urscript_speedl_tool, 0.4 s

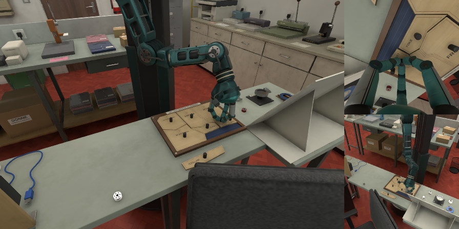R 182 429 549, 1 100 1, -44 0 90, 6, tips 0 -11 152, 10 6 152, -10 6 152. Base. Camera 463, -2 60 80, 100 3 0

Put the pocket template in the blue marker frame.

speedl(in_tool([-0.001, 0.005, 0.011, 0.00, 0.00, 0.00]), a=5)
rq_move(255)
set_thumb([0.000, 0.000, 0.000])
set_index([0.000, 0.000, 0.000])
set_middle([0.000, 0.000, 0.000])
set_base([0.000, 0.000, 0.000])
